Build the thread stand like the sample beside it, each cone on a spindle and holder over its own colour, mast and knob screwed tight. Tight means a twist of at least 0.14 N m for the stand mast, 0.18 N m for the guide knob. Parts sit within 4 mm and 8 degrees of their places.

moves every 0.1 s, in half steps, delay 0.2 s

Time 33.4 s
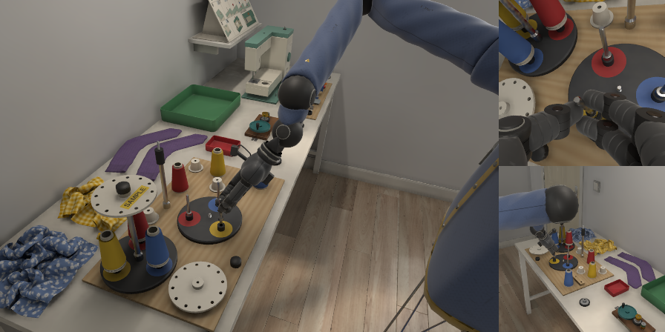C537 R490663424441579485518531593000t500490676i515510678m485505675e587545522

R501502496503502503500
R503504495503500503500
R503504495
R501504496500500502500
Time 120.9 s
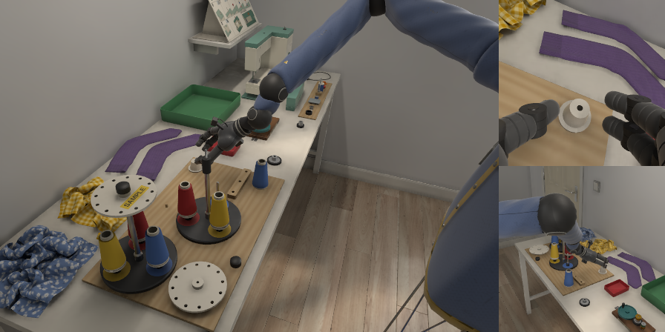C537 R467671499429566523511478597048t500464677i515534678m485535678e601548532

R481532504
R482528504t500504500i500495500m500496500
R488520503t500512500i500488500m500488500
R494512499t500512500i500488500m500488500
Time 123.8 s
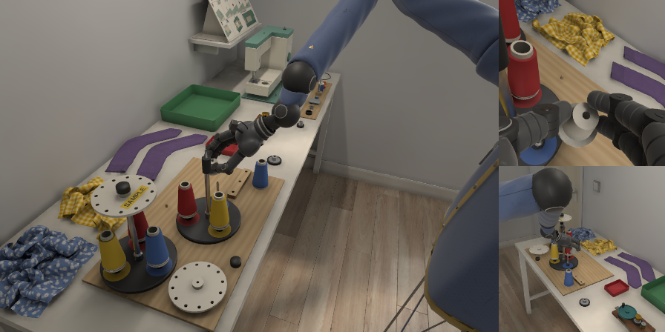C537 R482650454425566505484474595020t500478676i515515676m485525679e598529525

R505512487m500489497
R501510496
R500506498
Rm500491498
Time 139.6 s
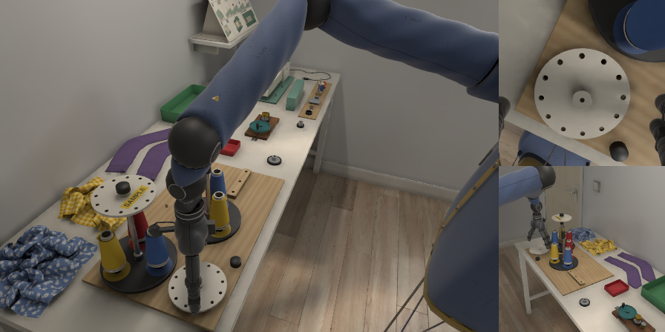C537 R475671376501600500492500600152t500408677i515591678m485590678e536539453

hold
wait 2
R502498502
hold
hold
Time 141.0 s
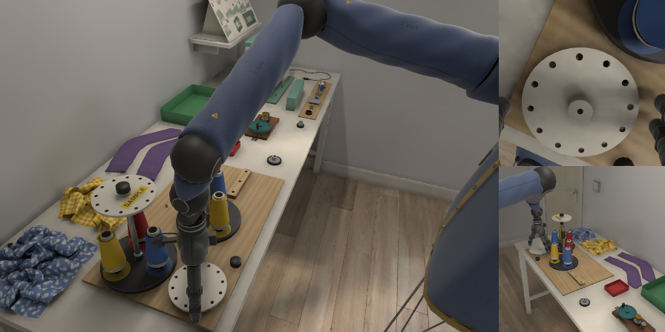C537 R475682377500600500493500600150t500413677i515585679m485585679e535545452

R502502500t500502500i500489499m500490499e498508500
Rt500498501i500499500m500499500e498508500
Rt500508504i500495502m500495502
Rt500519505i500492503m500492503
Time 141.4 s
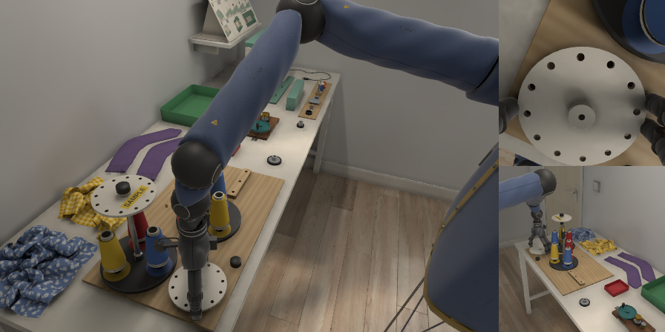C537 R476683377500600500493500600134t500419676i515575678m485575678e535546453

Rt500519504i500487503m500487503
Rt500521502i500482502m500482502
Ri500481502m500481502
hold
Ri500483502m500483502
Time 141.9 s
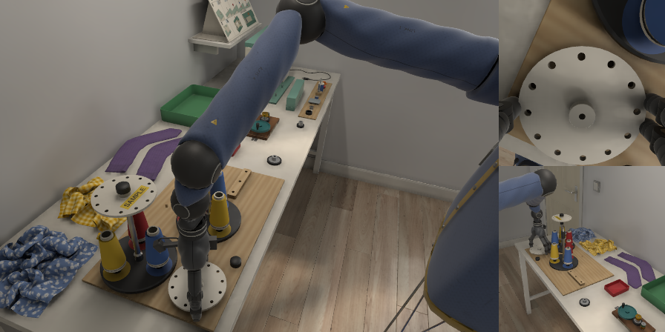C537 R476683377500600500493500600131t500421678i515575679m485575679e535547453

R502496500
R502482500
R502464502
R502438510
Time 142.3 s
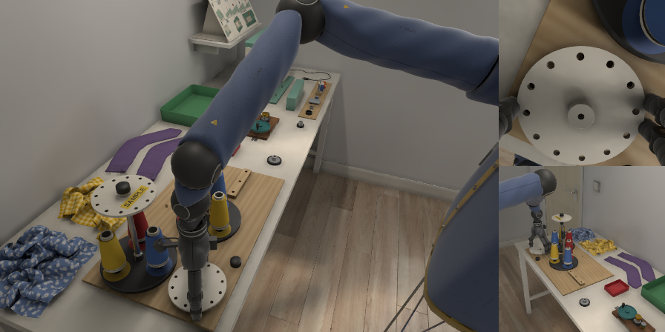C537 R476683377500600500493500600131t500421678i515574679m485574679e535546453

R503416520
R501398533
R505392540
R504390546
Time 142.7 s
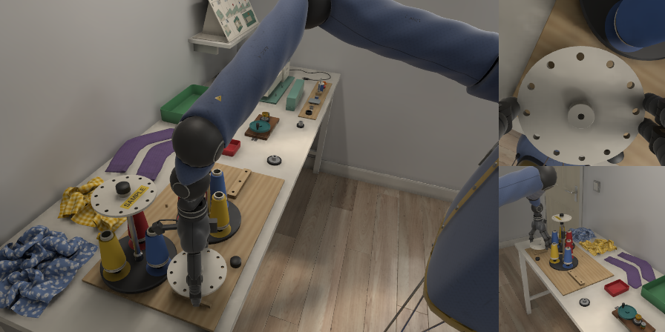C537 R476670380499600500493500600131t500421678i515574679m485574679e537539456

R505390548
R505392550
R504394554
R505398558
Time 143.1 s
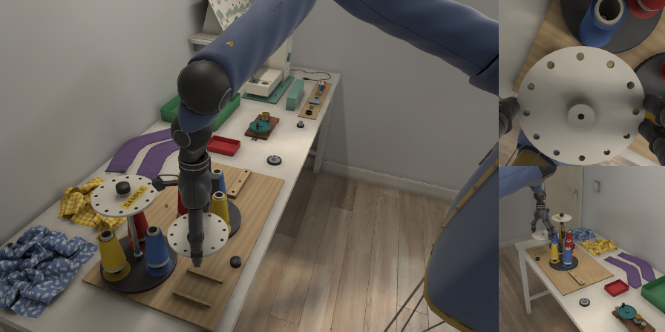C537 R477647389499600500493500600131t500421678i515574679m485574679e545524463

R507402564
R507410574
R505420583
R503438596e548462538
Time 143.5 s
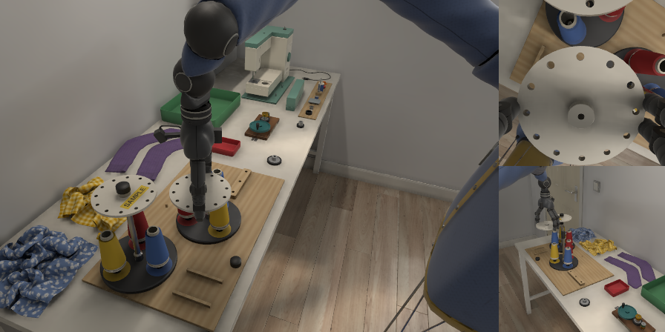C537 R478626402499600499493501600131t500421678i515574679m485574679e555511472

R503456602
R500480600
R499500593
R496514564
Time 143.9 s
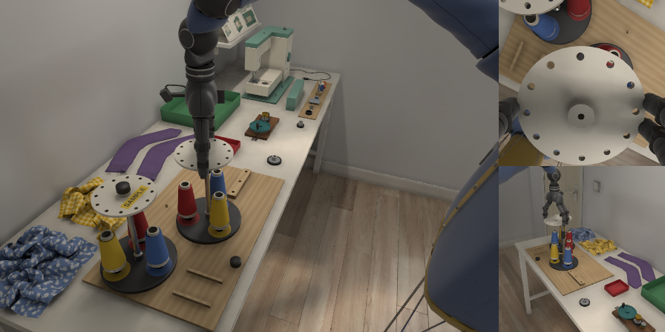C537 R479615423499600499493501600131t500421678i515574679m485574679e567502481

R498518535
R498516511
R500512500
R502506498
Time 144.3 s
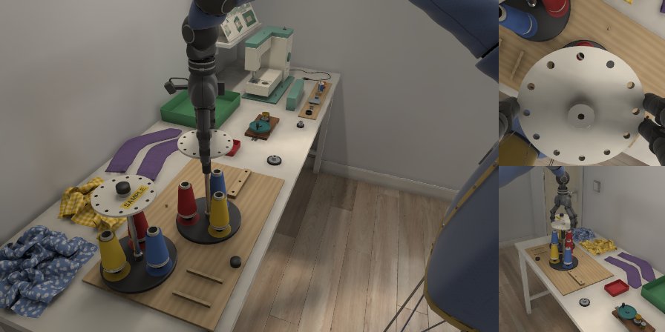C537 R478618436500600499493501600131t500421678i515574679m485574679e571504488

hold
hold
hold
hold
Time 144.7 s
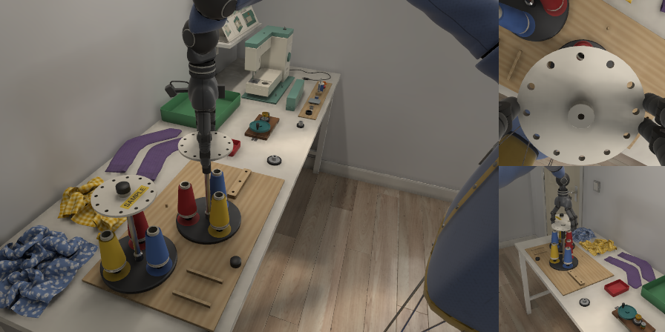C537 R478620436500600499493501600131t500421678i515574679m485574679e571505488

hold
R501498494
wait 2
R499496496
hold
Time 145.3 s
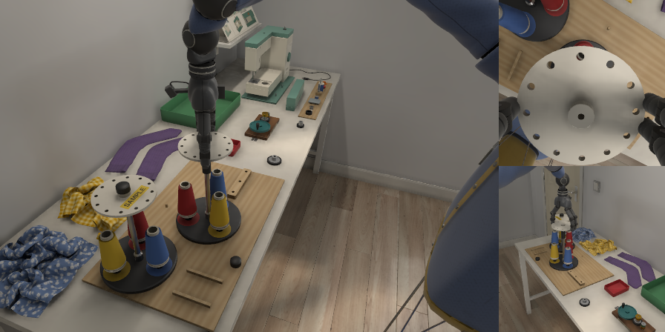C537 R478620435500600500493500600131t500421678i515574679m485574679e570505488

hold
R502500498500500498500
R500504500
R500506500
R500506500
R502506500
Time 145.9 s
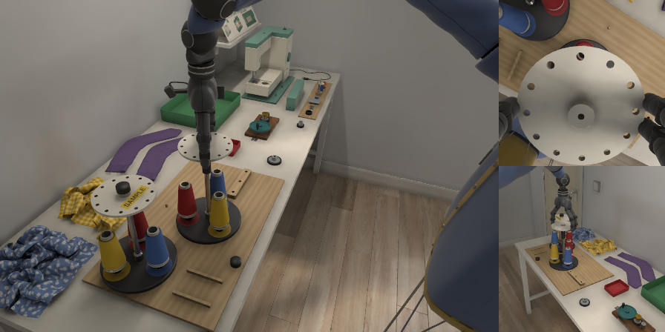C537 R478621436501600499493501600131t500421678i515574679m485574679e570506488

R502504498
R502504498
R501504496
R502504498
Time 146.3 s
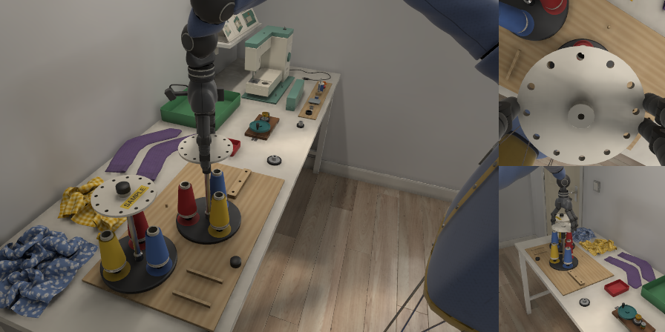C537 R478622436501600499493501600131t500421678i515574679m485574679e569506488

R500502498
R500504498
R501506496
R501508496
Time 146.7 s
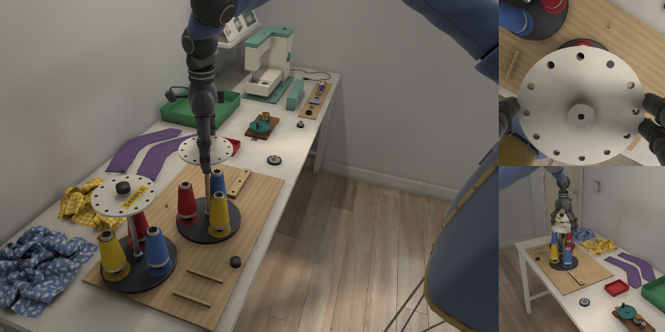C537 R478623436501600499493501600131t500421678i515574679m485574679e569507488

R502508498
R502508498
R502508498
R499508496
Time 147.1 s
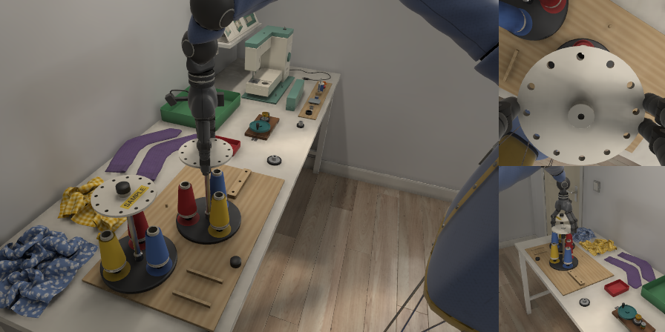C537 R478626436501600499493501600131t500421678i515574679m485574679e569509489

R499508496
R501506496
R502504498
Rt500510502i500492501m500492501
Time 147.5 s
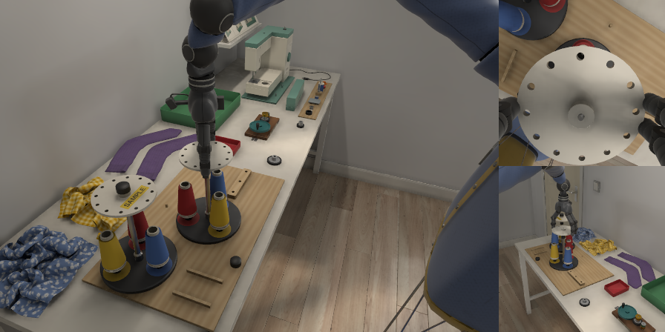C537 R478628436501600499493501600131t500421678i515574679m485574679e568510489

Rt500501500i500500501m500500501
R499498496t500499500i500502500m500502500
Rt500497500i500503500m500503500
Rt500496500i500503500m500503500
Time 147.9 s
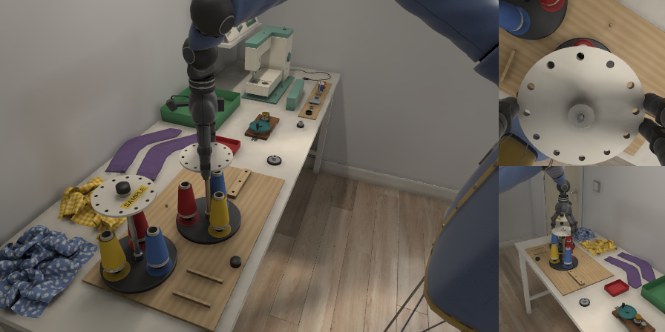C537 R478629436501600499493501600133t500420677i515576679m485576679e568510489

R502498498t500493500i500508500m500508500
Rt500492500i500511500m500511500
hold
Rm500505499
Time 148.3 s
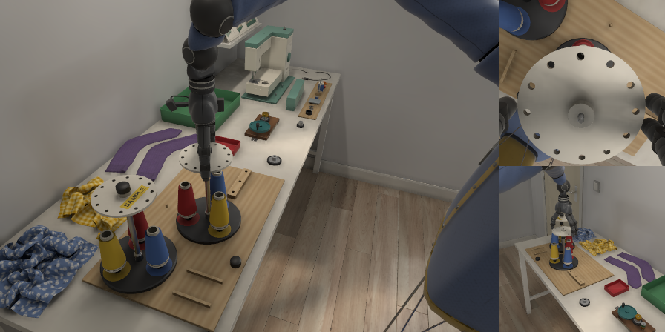C537 R478629436501600499493501600146t500414677i515582679m485582679e568510489

Ri500502500
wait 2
R502490498
R502484498
R501476496
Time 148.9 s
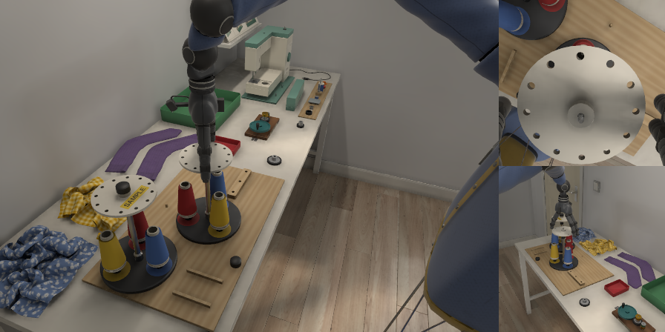C537 R478629436501600499493501600152t500409677i515590678m485589678e568510489

R501474496t500503499i500496499m500495500
R502474498t500511499i500488499m500488500
R504478499m500488500
R513482501t500511500i500489500m500489500
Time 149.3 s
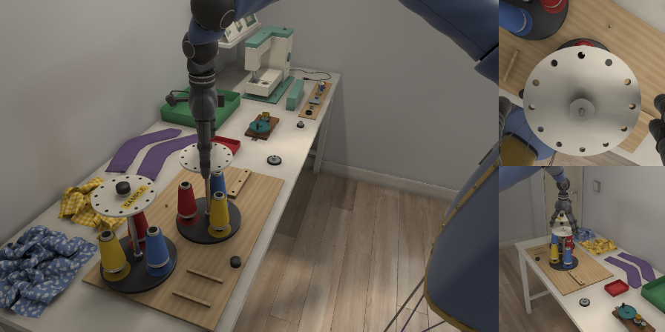C537 R478625436501600499493501600152t500410677i515589679m485588678e569508489

R523488503500498500500t500508500i500488500m500489500
R535492502500496500500t500507500i500487500m500488500
R546496502t500506500i500488500m500488500
R556500502500496500500t500506500i500488500m500488500
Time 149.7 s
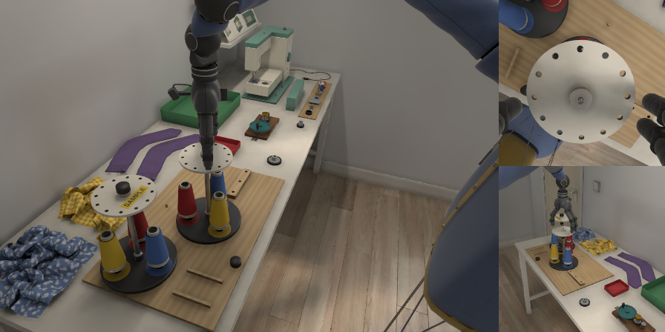C537 R481621437500600499492501600125t500425677i515572678m485571678e573506491

R562506500500494500500t500507500i500488500m500488500e531496530
R565512495500492498500t500508500i500488500m500488500
R564518492500492498500t500509500i500488500m500488500
R558526487500492500500t500509500i500488500m500488500
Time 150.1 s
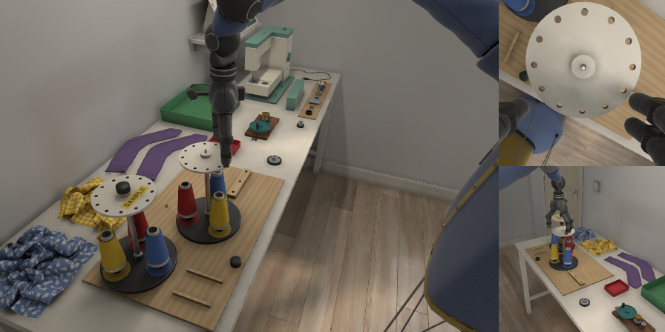C537 R493623437500600499489501599103t500432677i515557678m485557678e580504498

R555530481500490500500t500509500i500488500m500488500
R550534476500490498500t500510500i500488500m500488500
R545538471500490498500t500510500i500488500m500488500
R537544463500488500500t500511500i500490500m500495500
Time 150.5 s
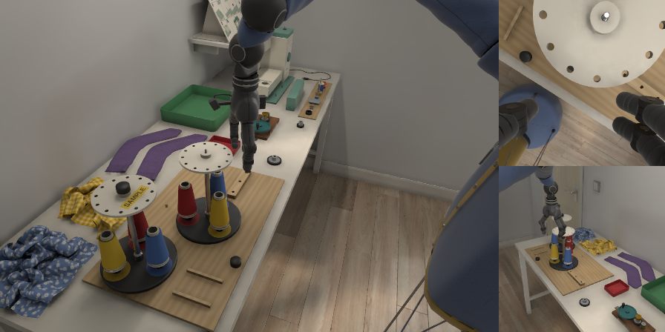C537 R504628435500600499483501599081t500441677i515545678m485545678e583506502

R529546458500488500500t500512500i500495500m500495500
R518546455500488500500t500512500i500496500m500496500e470522486
R512546454500490500500t500512500
R503544452500490500500t500502499i500496499m500497499
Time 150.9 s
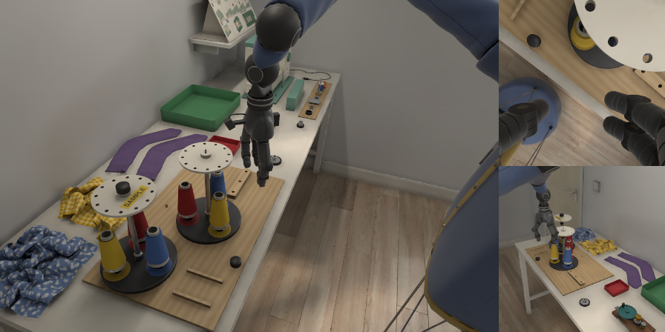C537 R512638428500600499474501597056t500456677i515533678m485535678e579511501

R497544449500490500500t500507498i500493498m500492498
R490542449500492500500t500503500i500499500m500498500
R486542448500494500500t500510498i500496499m500495499
R482538449500494500500t500501501i500504501m500504501
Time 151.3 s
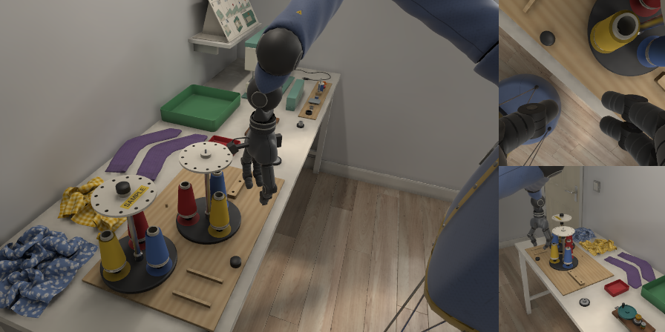C537 R512646419500600500468500595045t500463676i515530677m485531677e572515497

R480538449500494502500i500503501
R476538450500494502500m500504501
R474536450500494502500
R473536453
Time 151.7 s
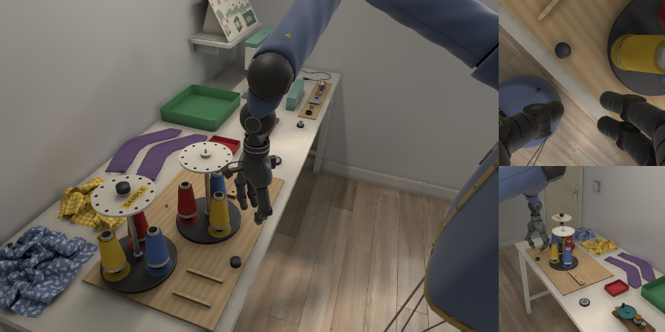C537 R509655409501600500463500593039t500468676i515530677m485530678e562521490

R471536455500496500500
R472534459
R476530467e472524469
R482524477500498502500
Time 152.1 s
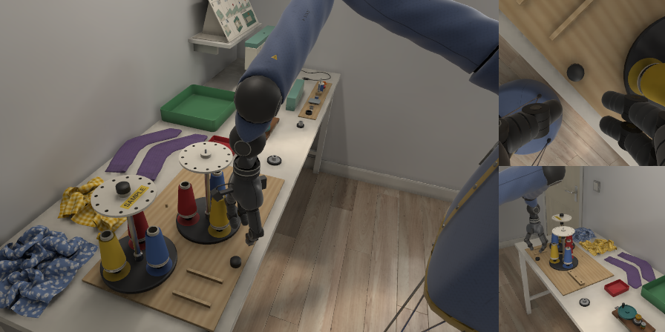C537 R503663400501600500460500592042t500467677i515531678m485531678e553528481

R491522486
R496518493
R499514496
R500508498
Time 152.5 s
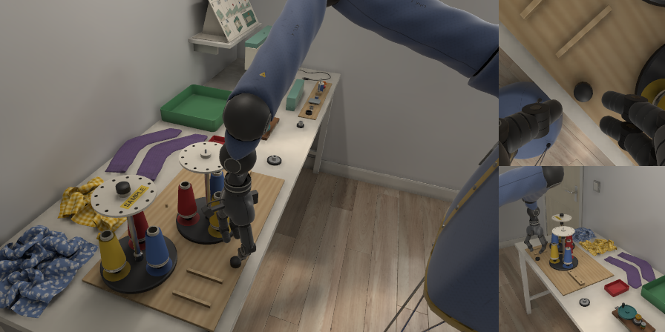C537 R499670395501600500459500591042t500467677i515531678m485531678e548532475

R502504498
R502502498
hold
hold
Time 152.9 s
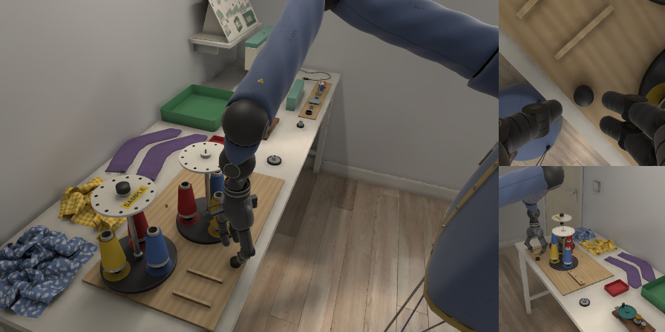C537 R499672395500600500459500591042t500467677i515531678m485531678e548533475

hold
R500514498498498500500
R500530498
R500542498
R500544498t500504500i500496500m500496500
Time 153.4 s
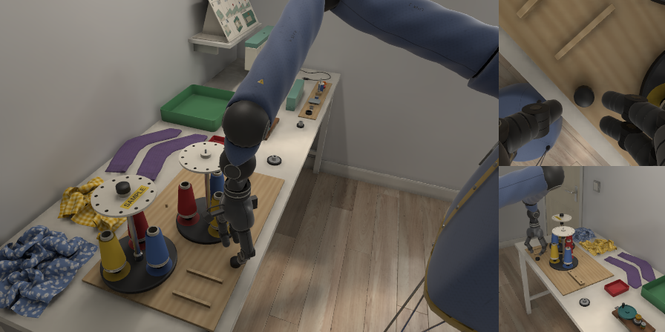C537 R499674395500600500458500591042t500467677i515531678m485531678e547536476

R500536498t500512500i500488500m500488500
R502524498t500512500i500488500m500488500
R502510498500500502500t500511500i500489500m500488500
Rt500504499i500497499m500497499
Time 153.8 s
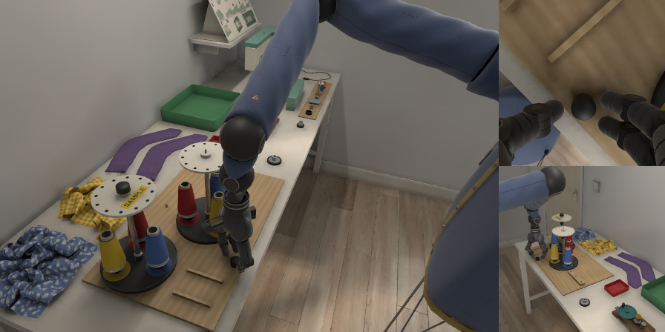C537 R498683395500600499458501591029t500473677i515525678m485526678e545542475

Rt500507497i500496498m500495498
Rt500511495i500493496m500492496
Ri500492497
Rt500511496i500491497m500490497
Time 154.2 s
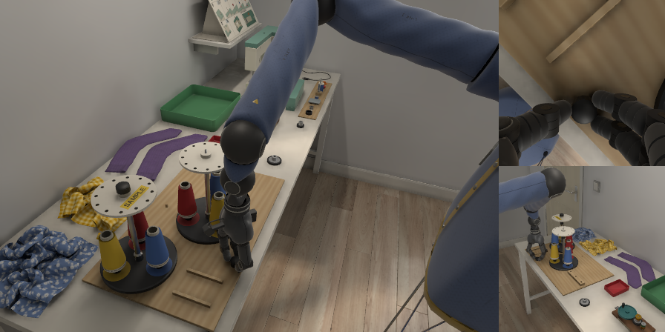C537 R499684395500600500458500591021t500478677i515521678m485521678e545542475

Ri500492498
hold
R502494498m500491497
R502480498
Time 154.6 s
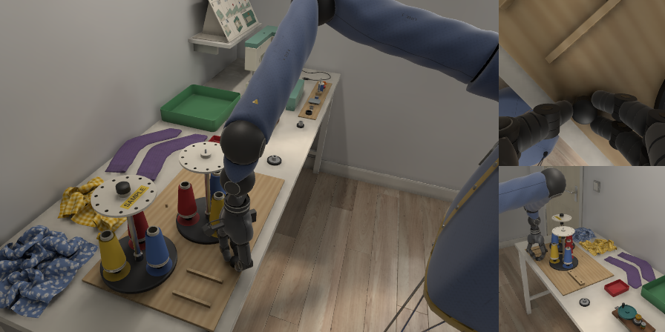C537 R498684395500600499458500591019t500479676i515520677m485521678e545542475

R500458498
R492428500
R484404502
R474388502502498500500
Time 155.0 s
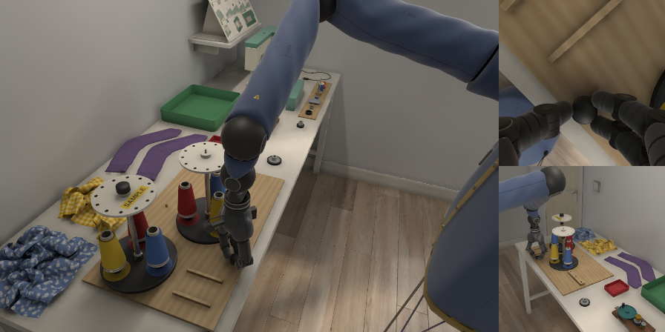C537 R498678395499600499458500591019t500479676i515520678m485521678e547536476

R466382504502498498500e522422487
R465382508e524424488
R466382514500498498500
R475384526
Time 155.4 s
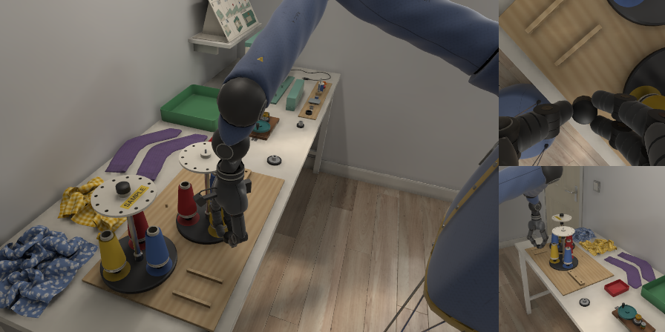C537 R494658396500600500457500590019t500479676i515520678m485521678e551525475

R481388541502498498500
R480396558502498498500
R480406574502496498500
R477422589
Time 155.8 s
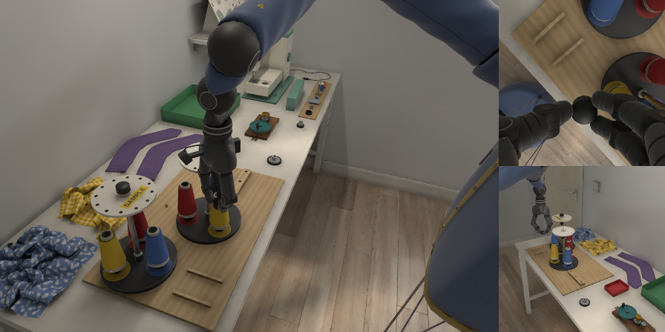C537 R488634401501600500456501590019t500479676i515520678m485521678e558510475

R473438598502498498500
R469460597
R469476589
R478494565
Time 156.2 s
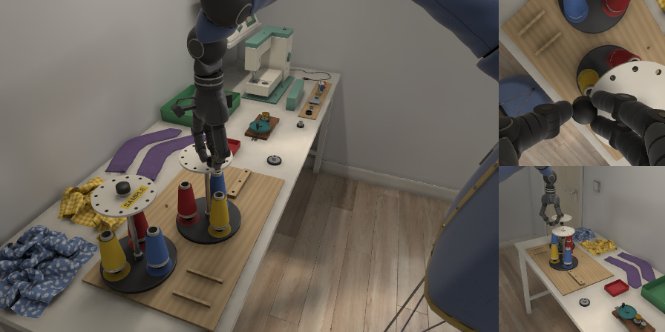C537 R483617419502600500454501589019t500479676i515520678m485521678e568500480

R486504538
R495512513
R498512502
hold
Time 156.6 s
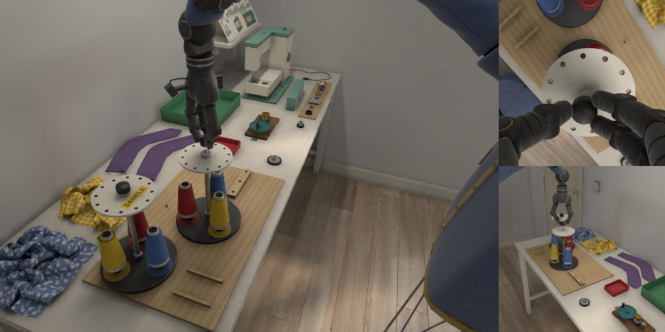C537 R478615434502600500454501589019t500479676i515520678m485521678e570500484

hold
hold
hold
R499502496502500502500
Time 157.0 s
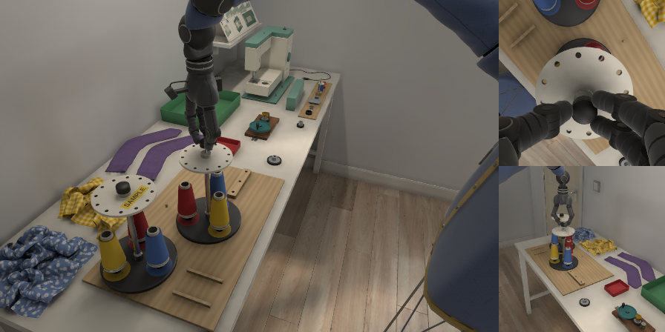C537 R478617435502600500454501589019t500479676i515520678m485521678e570501484

R499508496
R501510496500500502500
R501508496500500502500
R502508498
R501508496
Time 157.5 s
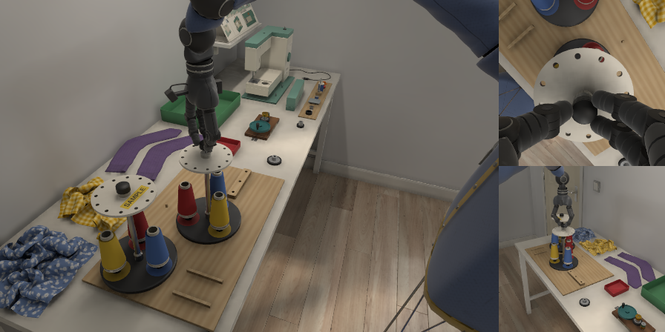C537 R478619435501600501454500589019t500479676i515520678m485521678e570502484

R501506496
R501506496
R502504498
R500502498
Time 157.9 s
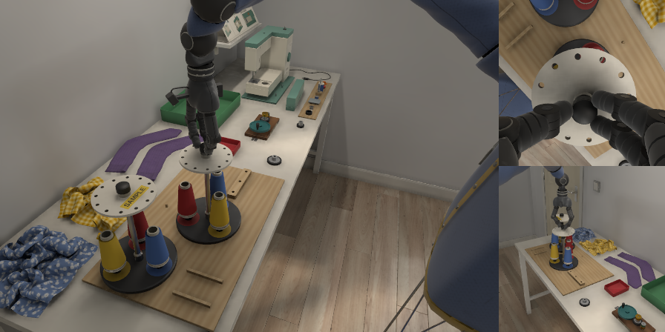C537 R478621435501600501454499589019t500479676i515520678m485521678e569503485

R499500496
hold
hold
R499498496500524500500t500513495i500490496m500488496
R499498496500550500500t500514495i500489496e495516505
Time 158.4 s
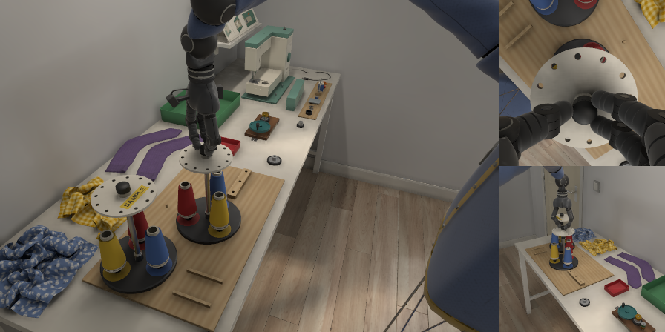C537 R478622435501600501454499589019t500479676i515520678m485521678e569503485

R499498496500576500500m500487496
R497498497502592500500
R498498498502602500500
R498498498500604502500
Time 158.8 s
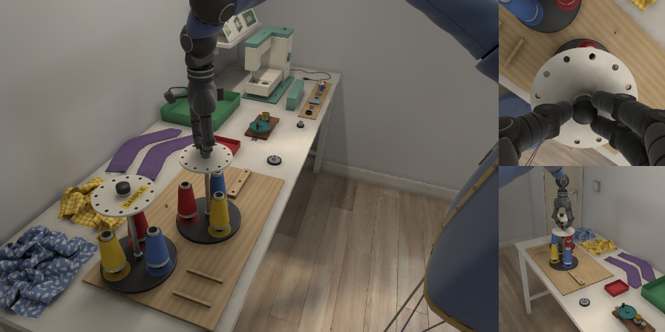C537 R478622435501600501484499599018t500479676i515519677m485521678e569506486

R498498498500604502500
R500498498500604500500
R500498498500604500500
R500498498502602500500e495530513
